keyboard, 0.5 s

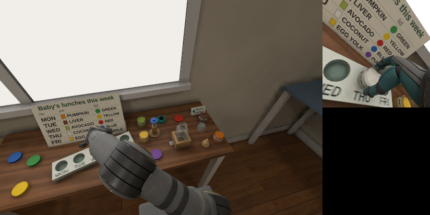R -269 636 423, 0 100 0, -13 0 99, 59, tips 13 4 105, 20 75 105, 6 75 105. Base. Camera 698, 0 69 73, 100 0 0

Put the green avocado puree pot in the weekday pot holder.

> d59 r39 w55 e11 z3
